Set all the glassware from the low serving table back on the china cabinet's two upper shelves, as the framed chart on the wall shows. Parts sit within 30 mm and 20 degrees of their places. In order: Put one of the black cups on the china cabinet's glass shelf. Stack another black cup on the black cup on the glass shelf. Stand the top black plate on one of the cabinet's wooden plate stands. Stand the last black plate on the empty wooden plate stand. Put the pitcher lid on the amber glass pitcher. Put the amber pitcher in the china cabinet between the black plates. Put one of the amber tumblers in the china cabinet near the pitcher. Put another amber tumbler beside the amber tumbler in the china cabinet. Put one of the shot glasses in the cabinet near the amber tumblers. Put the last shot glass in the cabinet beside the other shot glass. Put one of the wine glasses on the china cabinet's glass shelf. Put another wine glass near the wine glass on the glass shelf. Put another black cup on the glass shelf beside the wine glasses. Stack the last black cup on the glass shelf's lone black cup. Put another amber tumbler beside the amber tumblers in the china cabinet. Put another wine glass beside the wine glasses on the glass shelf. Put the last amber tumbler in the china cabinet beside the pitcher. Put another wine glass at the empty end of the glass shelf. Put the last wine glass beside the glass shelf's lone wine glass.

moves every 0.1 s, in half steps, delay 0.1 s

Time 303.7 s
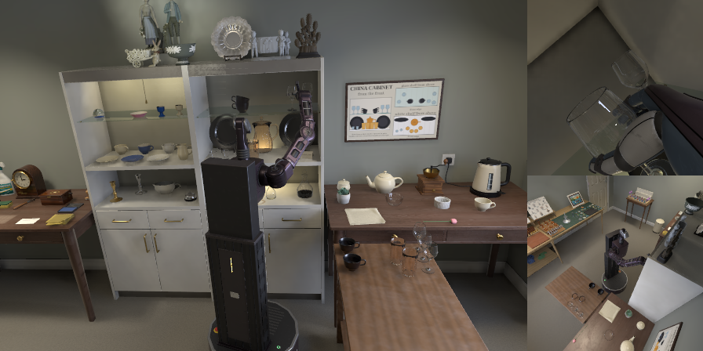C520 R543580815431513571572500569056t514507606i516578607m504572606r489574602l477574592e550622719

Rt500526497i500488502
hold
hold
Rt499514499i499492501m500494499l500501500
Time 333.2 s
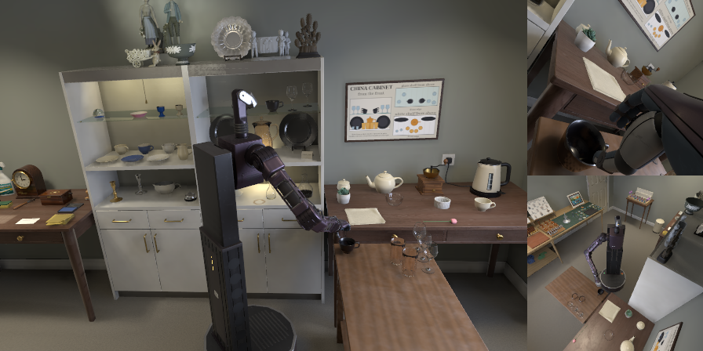C520 R590743669522593530556462574040t513513604i517566605m503566605r490566602l477568592e538675589

R503512506
R501500503
R499498502500500500500
R499498502
R501510503
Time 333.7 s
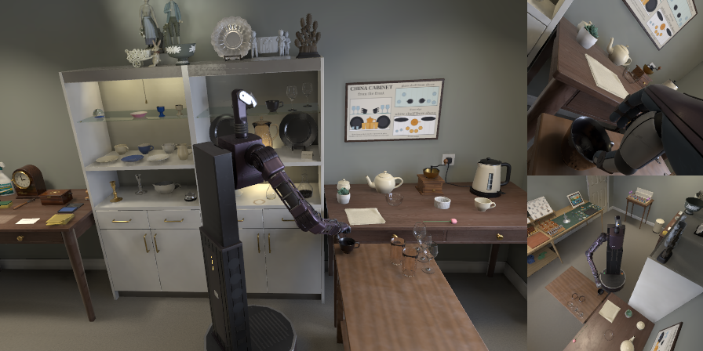C520 R590745669523593530556462574040t513513604i517566605m503566605r490566602l477568592e536678592

R506528506
R508548507
R508558510
R507558509t500505500i500495500m500495500r500495500l500496500
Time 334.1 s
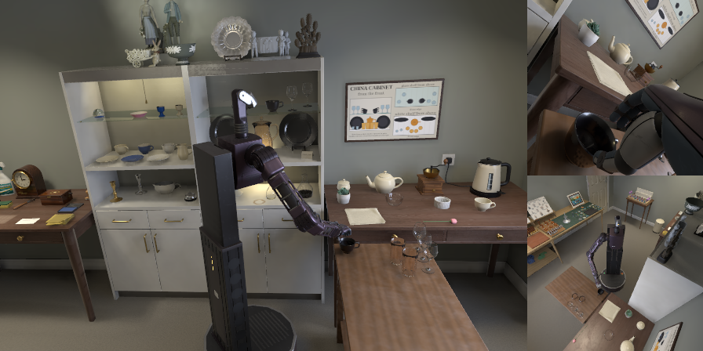C520 R591750670523593530556462574040t513513604i517566605m503566605r490566602l477568592e535681597

R506550510
R504544509m500495500l500496500
R505538508t500504500i500495500m500495500r500496500l500496500
R501526505m500495500r500496500l500496500
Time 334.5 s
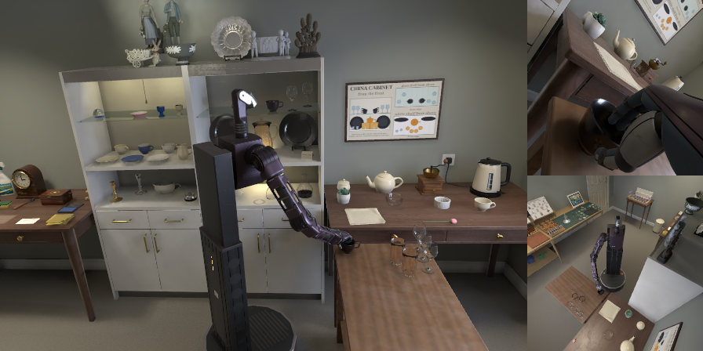C520 R593761672522593530556462574031t513517604i517561605m503561605r490562602l477564592e532687609

R500512504t499503500i500496500m500495500r500496500l500496500
Rt499503500i500495500m500495500r500496500l500496500
R500500500t500503500m500495500r500496500l500495500
Rt500504500i500495500m500495500r500496500l500498500
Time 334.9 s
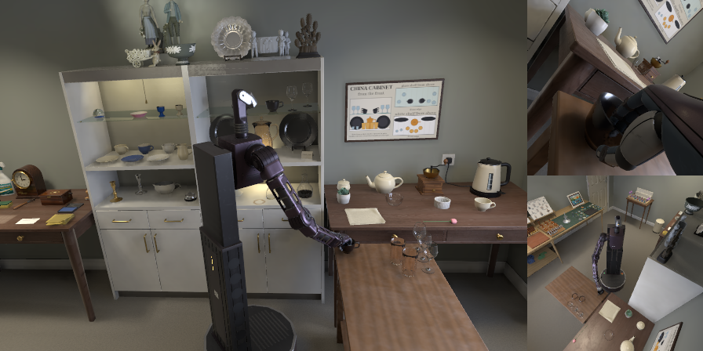C520 R593765673523593530556462574023t512521604i517556605m503555605r490557602l477560592e531689614

Rt500504500i500495500m500495500r500496500l500501500
Rt500504500i500495500m500495500r500496500
Rt500504500i500495500m500495500r500496500
Rt500504500i500495500m500495500r500496500
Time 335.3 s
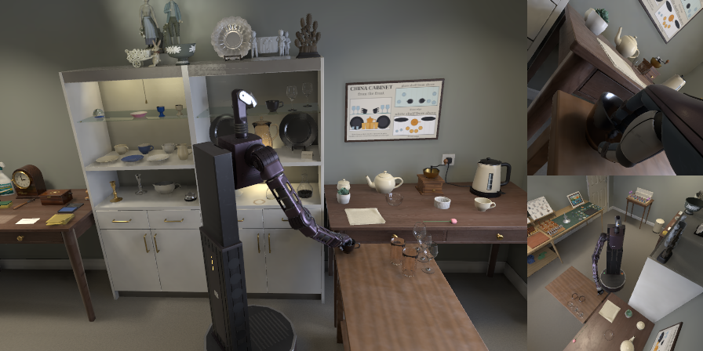C520 R593765672523593530556462574013t513525604i517550605m503549605r490553602l477559592e531689614

Rt500504500i500495500m500495500r500496500
Rt500504500i500494500m500495500r500496500
Rt500504500r500495500
Rt500501500i500498499m500499499r500493500
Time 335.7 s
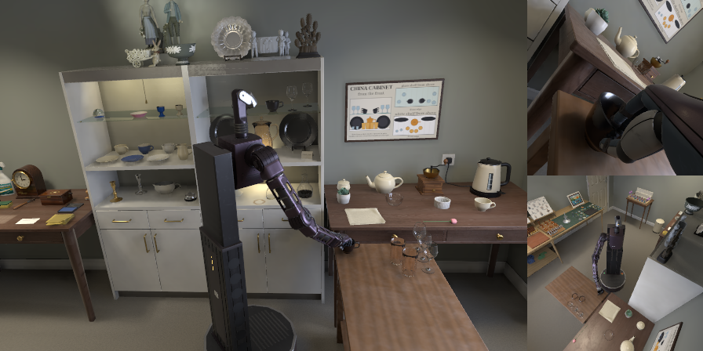C520 R593765672523593530556462574003t513529604i517545606m503544606r490548602l477559592e531689614

Rt501513496i500493497m500497498r500491500l500499500
Rt503525488i499487493m501494496r500497499
Rt504534481i499484491m501492495r500496498l500498500
Rm501494496r501495498
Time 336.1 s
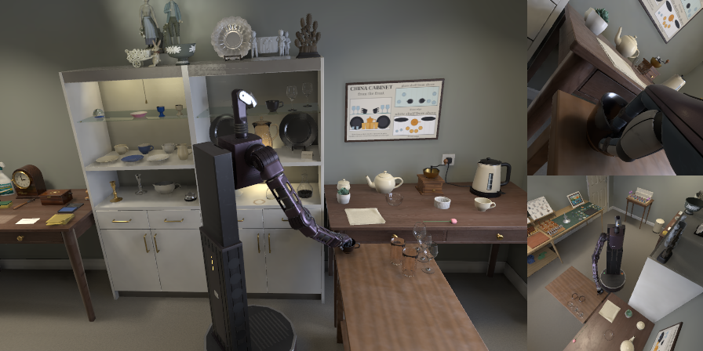C520 R593765672523593530556462574000t513529605i517542606m503541604r489542603l477559592e531688614

Rt503530484i500481491m500492496r501496498
Rt501529485i499479490m500491496r501496498l500498500
Rr501496498
R500500500t501530484m502492496r500497498l500498500
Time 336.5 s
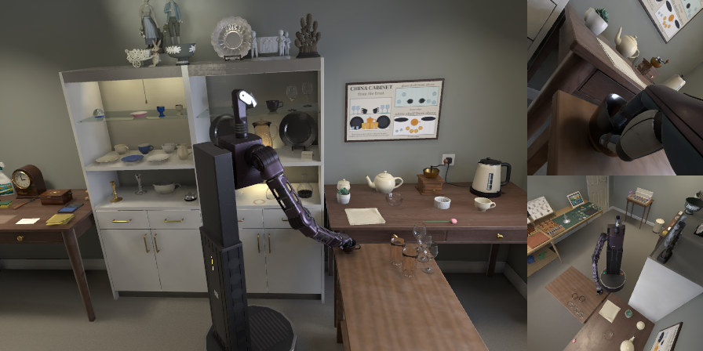C520 R593765672523593530556462574000t515532604i518544606m502540604r490542602l477557592e531689614

hold
Ri498481490l500497499
hold
hold
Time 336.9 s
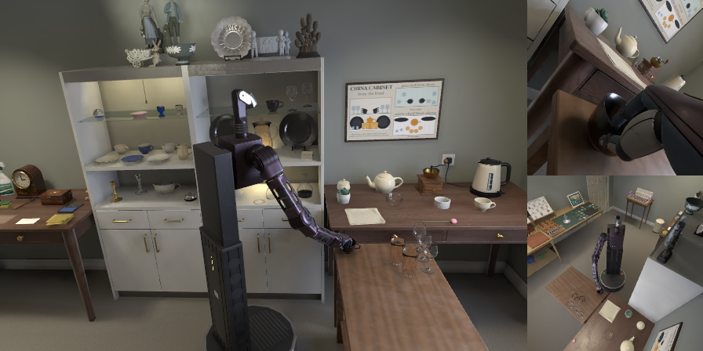C520 R593765672523593530556462574000t515531604i518543606m503540604r489542602l476555592e531688614

R501472503t500530483
R502442504
R498406508
R491384511501498498500
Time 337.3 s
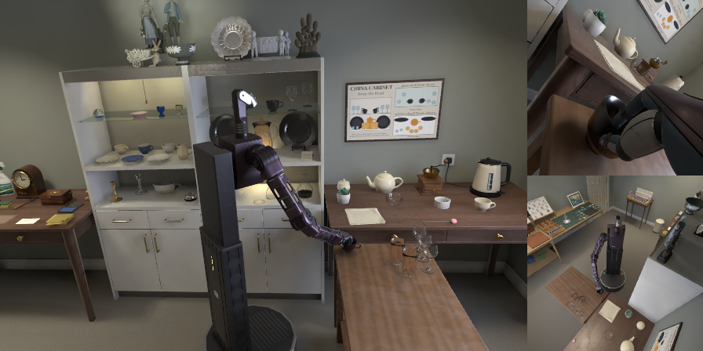C520 R594760673523593530556462574000t515532604i517544606m503540604r489542602l476553591e533687608

R487366518t499529484i499480490l501499500e569414418
R486358524504498498500e572406438
R487356530504498498500
R490356533505496496500
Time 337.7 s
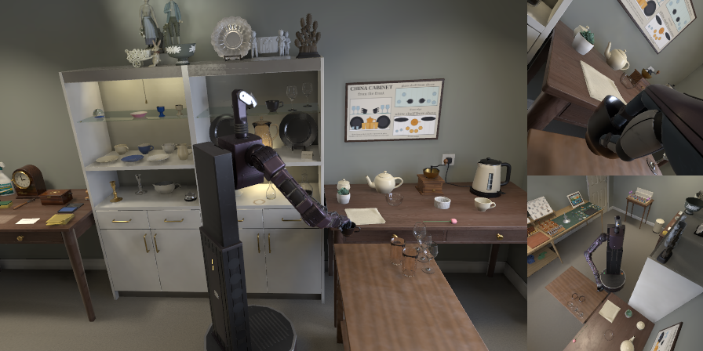C520 R592735675524592530555461574000t515532604i517544606m503540604r489542602l477553591e545671592

R496356539505496496500t498529484r501496498
R502354543505496496500
R512356547505496496500
R515356549505496496500
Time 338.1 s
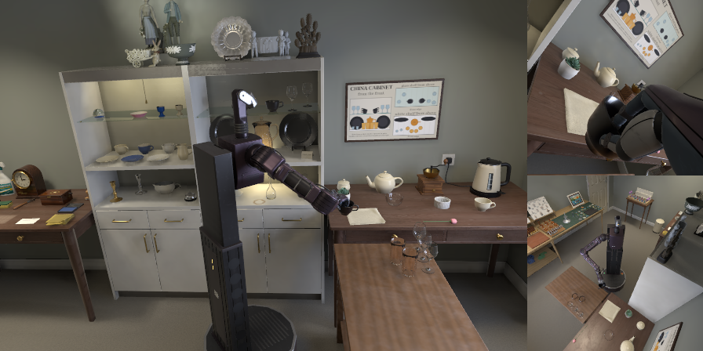C520 R591707682525591533553458574000t515532604i517544606m503540605r489542602l477552591e555656588

R515358549505498496500
R512358547503498495500e537436524
R510358546503498495500t497529484m501491495e536432526
R507356544503498495500
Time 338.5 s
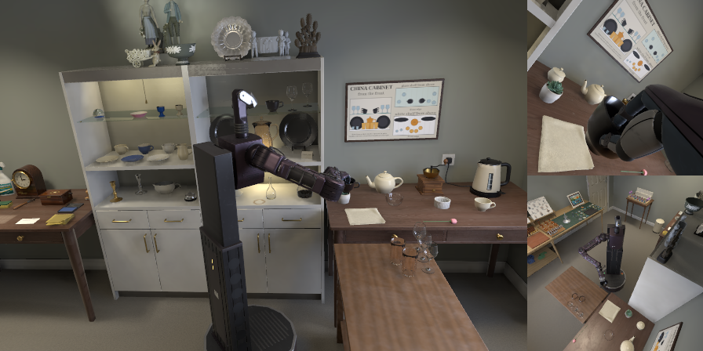C520 R594679692527589536551455573000t515532604i517544606m503540605r489542602l477552591e563643592

R502356540505498496500
R495356536505498496500
R483356532505498496500
R472354528503498495500e517430531
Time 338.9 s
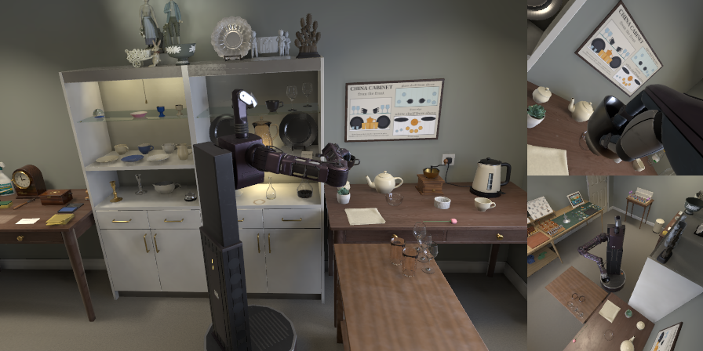C520 R595651700529588538549452573000t514532604i517544606m503540605r489542602l477552591e568631599

R462354522503498495500t496529485
R454358515503498495500
R448358513505498496500
R447360511505498496500e499422530
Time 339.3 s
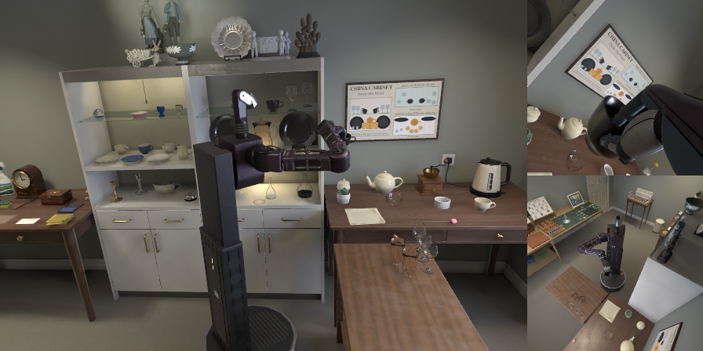C520 R589623704531586541546449573000t514532604i517544606m503540605r489542602l477552591e571617605

R448360513503498495500
R448362513503498495500e486408531
R451370513503498495500e479406525
R456382511505498496500e469406514
